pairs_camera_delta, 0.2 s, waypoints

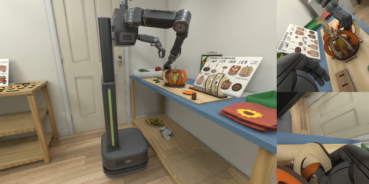R 270 -174 1152, 32 84 43, -81 1 59, 0, tips 16 44 97, 20 48 104, 4 37 98, -8 34 53, -18 33 48. L 250 -385 1414, 1 96 28, -58 -22 78, 18, tips 13 -24 104, 20 -55 106, 6 -54 105, -8 -34 55, -18 -33 50. Base. Camera 1088, -1 -96 -28

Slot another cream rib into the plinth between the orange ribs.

R: position x=-2 y=+0 z=-3 rotation rx=+2.3 ry=+9.0 rz=+3.8 grip=+8 thumb thumb_x=-4 thumb_y=-17 thumb_z=+7 index index_x=+0 index_y=+4 index_z=+2 middle middle_x=+1 middle_y=+16 middle_z=+8 ring ring_x=+0 ring_y=+0 ring_z=+2 little little_x=+0 little_y=+0 little_z=+2 | L: position x=+0 y=+0 z=+0 grip=+1 thumb thumb_x=+0 thumb_y=+0 thumb_z=+0 middle middle_x=+0 middle_y=+0 middle_z=+0 ring ring_x=+0 ring_y=-1 ring_z=+0 little little_x=+0 little_y=+0 little_z=+0 | base forward=+0 left=+0 turn_left=+0.0
